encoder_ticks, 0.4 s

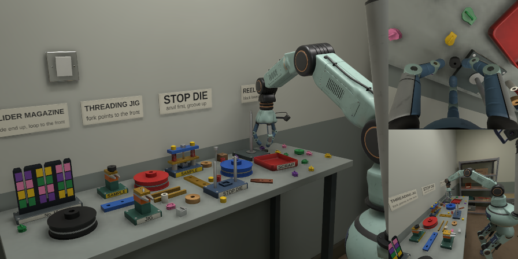R joints 29 45 62 5 66 -111, 544 -305 49, 0 1 -100, 17 99 1, 38, tips 0 -27 147, 24 13 147, -23 13 147. Torso joints 259. Base. Camera -243 922 414, 70 -69 -20, -71 -70 -4
2379,2555,2750,2106,2802,783,38,0,-27,147,24,13,147,-23,13,147,259,0,0,2048

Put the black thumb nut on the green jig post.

2377,2572,2764,2107,2772,782,38,0,-27,147,24,13,146,-24,13,147,259,0,0,2048
